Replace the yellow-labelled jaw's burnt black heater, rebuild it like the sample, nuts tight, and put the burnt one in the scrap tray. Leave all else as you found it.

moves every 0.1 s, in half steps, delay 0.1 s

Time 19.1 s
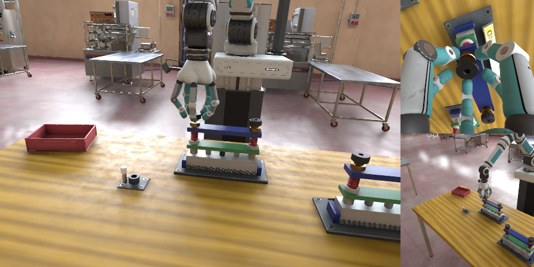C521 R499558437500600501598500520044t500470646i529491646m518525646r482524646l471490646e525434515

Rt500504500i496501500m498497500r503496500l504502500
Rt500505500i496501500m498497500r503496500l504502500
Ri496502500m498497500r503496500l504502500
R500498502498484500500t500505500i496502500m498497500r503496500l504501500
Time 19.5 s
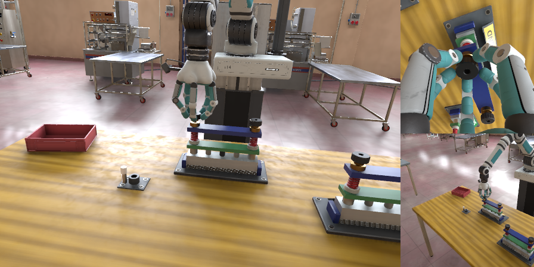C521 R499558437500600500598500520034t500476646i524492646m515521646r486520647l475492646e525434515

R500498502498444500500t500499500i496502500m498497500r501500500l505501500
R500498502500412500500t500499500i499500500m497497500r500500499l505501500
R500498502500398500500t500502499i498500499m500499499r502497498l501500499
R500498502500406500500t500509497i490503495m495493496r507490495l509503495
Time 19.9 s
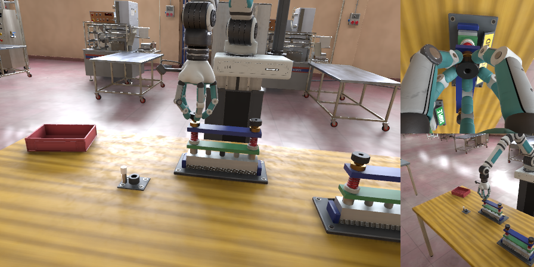C521 R499558437500600500578500562032t500476647i523493647m514519647r486519647l478493647e525434515

R500496502500444500500t500514493i482506490m490487491r512484490l516505490
R500494502500480500500t500516492i478507488m487483489r514481488l521507488
R500492502i479506488m488484489l520506489
R500492502l519506489
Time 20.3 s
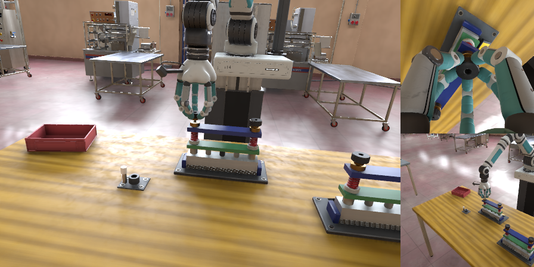C521 R499557437500600500552500586027t500479646i521494646m513518646r487517646l480493646e525434515

R500494502
hold
hold
R500488502
R500478502
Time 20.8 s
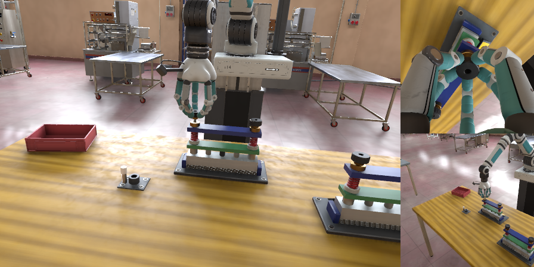C521 R499557437500600500552500585027t500479646i521494646m513518646r487517646l480493646e525434515

R500474502
R498476502500502500500
R494478503500508500500
R483480504500514500500
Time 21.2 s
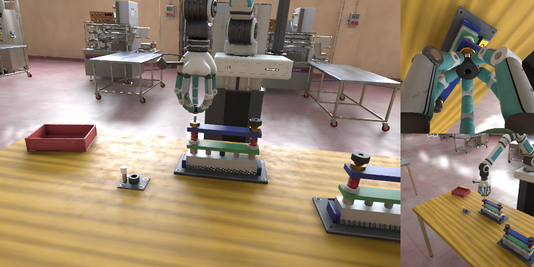C521 R499552437500600500553500585027t500479646i521494646m513518646r487517646l480493646e526432517

R467494506500522500500
R452512510500530500500
R446528511500534500500m489484490r514482487l518506490
R446538509500536500500
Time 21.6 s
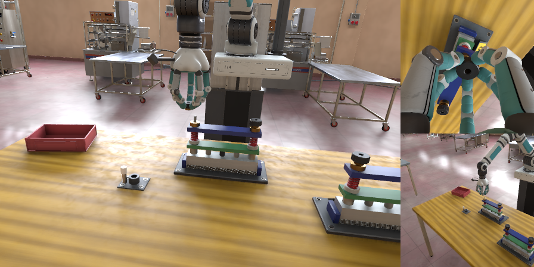C521 R492551438500600500565500576027t500479646i521494646m513518646r487517646l480493646e523433518

R451544507500536500500
R454548508500536500500
R456552508500538502500
R461554507500538502500
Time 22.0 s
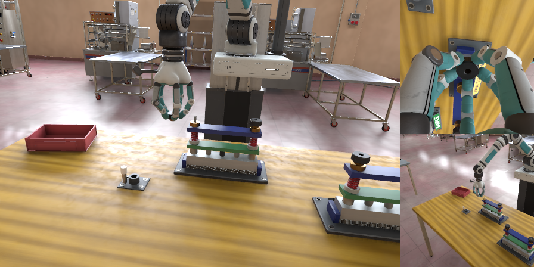C521 R481561439501600501583499555027t500479646i521494646m513518646r488517646l480494646e517438514

R467556506498536500500
R471558504498536500500
R475560507500536502500
R479562505500536502500
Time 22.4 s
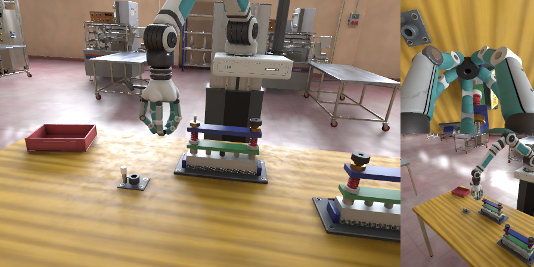C521 R474574440501600500596499529027t500479646i521494646m513518646r488517646l480494646e511445509

R486562502500536502500
R494560503500532500500
R497554504498520500500
R500546502
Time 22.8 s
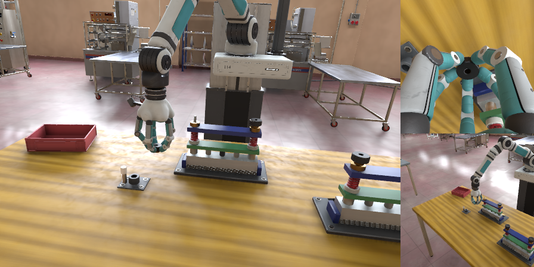C521 R470588441500600501600500503027t500479646i521494646m513518646r488517646l480494646e506454504

R500534502
R502522502
R502510502
hold
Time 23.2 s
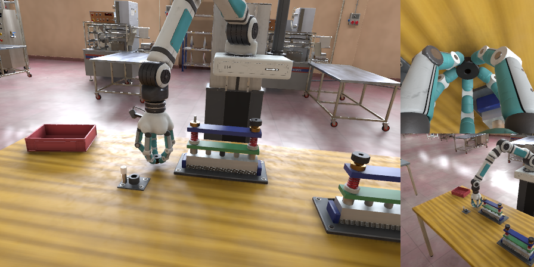C521 R470596441500600500600500500027t500479646i521494646m513518646r488517646l480494646e505459502

Rt500515492m488485490r514481487l517506491
hold
R500498502t500512494i484504492m491489493r511485490l513504493
Rt500504498i494501498m497496498r504495497l505502498
R500500502t500499500i501500500m501500500r500501500l500500499
Rl499500500
Rt500499500m500500499r500500499
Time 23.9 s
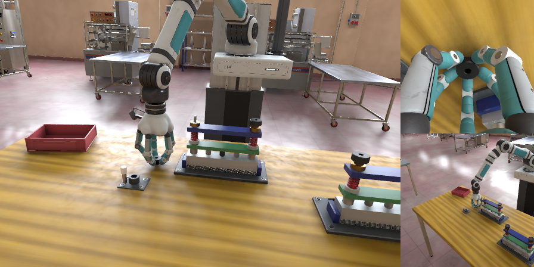C521 R470597441500600500600500500031t500477647i523493647m514519646r487519647l479493646e505459501

Ri500500499m500501500r500500499l499500500
Rt500497500i502499500m501502500r498502500l498499500
Rt500494500i506498500m504506500r495506500l494498500
R502492502r496505500
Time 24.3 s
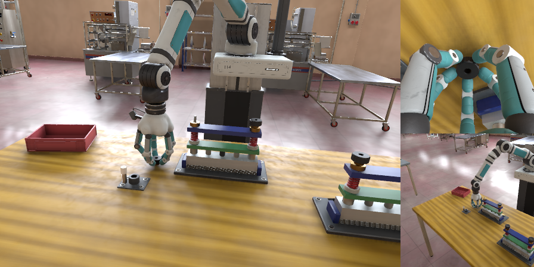C521 R470597441500600500600500500034t500475647i524493646m515520646r486520646l477493646e505459501

R502470502i503498500m502503500
R502448502500502500500i501499500
R502430500500516500500m500500501
R506420501500530500500
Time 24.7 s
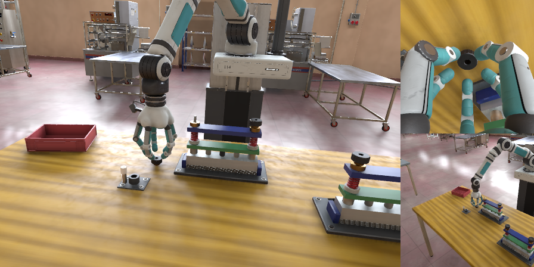C521 R470589441500600500600500498044t500470647i528491647m518524646r482525646l472491646e506456503

R514416500500538500500
R520418499502538500500
R529420496502538500500
R537424497500538500500
